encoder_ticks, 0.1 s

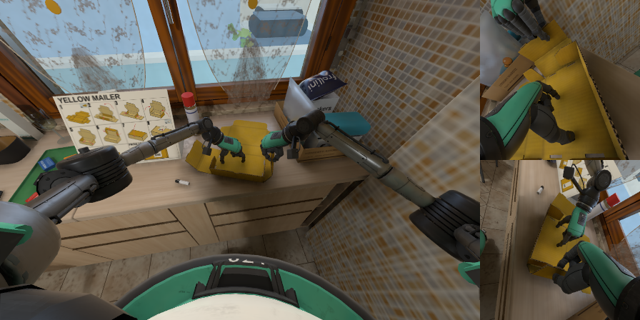R joints 44 38 -53 97 62 -67 -25, 478 -92 108, 7 -15 -99, 38 92 -11, 0, tips 15 35 123, 18 50 123, 7 45 63, -10 43 56, -22 41 51. L joints 58 23 -74 55 100 -55 -68, 532 61 16, 2 -1 -100, -12 99 -1, 53, tips 15 1 124, 15 -89 126, 6 -43 73, -10 -41 65, -21 -40 59. Torso joints 423. Base. Head 3 50. Camera 73 4 578, 64 4 -77, 6 -100 0
2550,2475,1443,3153,2753,1286,1759,0,15,35,123,18,50,123,7,45,63,-10,43,56,-22,41,51,2706,2308,1206,2671,3181,1427,1276,53,15,1,124,15,-89,126,6,-43,73,-10,-41,65,-21,-40,59,423,0,0,2048,2087,2619

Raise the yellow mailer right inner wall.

2512,2536,1473,3157,2838,1351,1692,0,15,33,123,18,51,123,7,45,63,-10,42,56,-21,41,51,2691,2290,1210,2629,3191,1430,1239,50,15,-2,124,15,-90,126,6,-43,72,-10,-41,64,-21,-40,59,423,0,0,2048,2087,2619
